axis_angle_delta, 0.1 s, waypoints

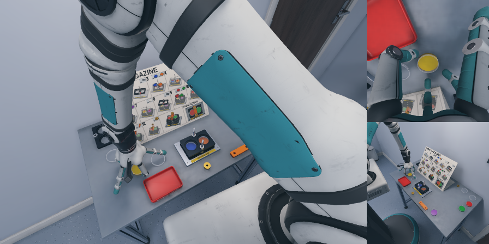R 443 254 33, 0 0 -100, 94 35 0, 71, tips 0 -43 146, 111 -36 131, 26 35 146, -26 35 146, -111 -36 131. Base. Camera 96 205 687, 57 -25 -78, -40 -92 0

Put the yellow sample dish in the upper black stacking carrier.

position: 0.0 0.0 -1.2; rotation: 0.05 -0.23 -0.97 0.8; gripper: 7.0; thumb: 0.0 0.0 -0.1; index: 0.2 -0.1 -0.3; middle: -0.1 0.0 -0.1; ring: 0.0 0.0 -0.1; little: -0.3 -0.1 -0.3
base: 0.0 0.1 0.0
